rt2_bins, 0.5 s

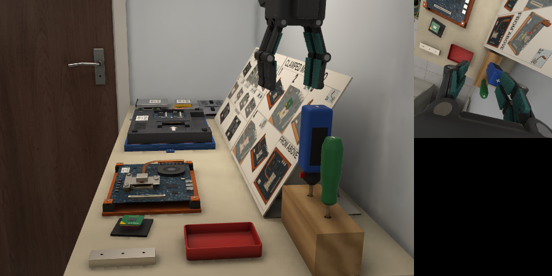R 845 20 272, -1 0 -100, 90 44 0, 67. Base. Camera 874 -703 365, -22 94 -26, 97 22 0

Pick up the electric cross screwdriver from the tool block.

0 153 149 126 128 130 105 103 128 128 128
